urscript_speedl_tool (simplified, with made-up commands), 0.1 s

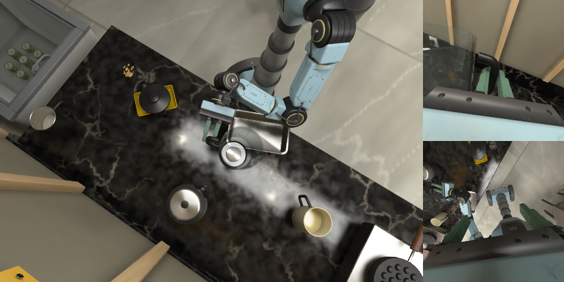R -7 497 584, 0 100 0, -21 0 98, 110. L -18 868 194, -30 17 -94, -95 -3 30, 18. Camera 1199, -1 98 21, 100 1 0

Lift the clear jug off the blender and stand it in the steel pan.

right: speedl(in_tool([0.000, 0.000, 0.000, 0.00, 0.00, 0.00]), a=5)
right: rq_move(0)
left: speedl(in_tool([-0.035, -0.169, -0.211, 0.54, 0.02, -0.15]), a=5)
left: rq_move(255)
